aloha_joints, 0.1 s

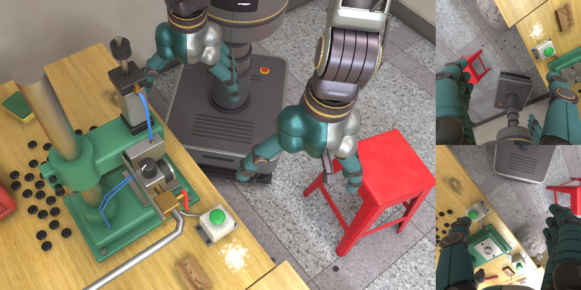R joints -14 47 -3 119 -38 29 -54, 517 -67 930, -10 -2 -99, -21 98 0, 202, tips 0 -118 233, 37 116 235, 0 116 235, -37 116 235. L joints -13 53 -24 88 -1 40 101, 756 224 973, 0 0 -100, 21 -98 0, 202, tips 0 119 232, 37 -117 234, 0 -117 234, -37 -117 234. Torso joints 221. Camera 1201 93 1727, -54 -6 -84, -16 99 3
[-0.228, 0.922, -0.427, 1.540, -0.019, 0.705, 1.757, 1.00, 0.000, 0.119, 0.232, 0.037, -0.117, 0.234, 0.000, -0.117, 0.234, -0.037, -0.117, 0.234, -0.239, 0.827, -0.057, 2.079, -0.656, 0.505, -0.944, 1.00, 0.000, -0.118, 0.233, 0.037, 0.116, 0.235, 0.000, 0.116, 0.235, -0.037, 0.116, 0.235, 0.221]

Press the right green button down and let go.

[-0.228, 0.922, -0.427, 1.541, -0.019, 0.702, 1.757, 1.00, 0.000, 0.119, 0.232, 0.037, -0.117, 0.234, 0.000, -0.117, 0.234, -0.037, -0.117, 0.234, -0.265, 0.777, -0.026, 2.110, -0.624, 0.551, -0.928, 1.00, 0.000, -0.120, 0.232, 0.037, 0.116, 0.235, 0.000, 0.116, 0.235, -0.037, 0.116, 0.235, 0.221]
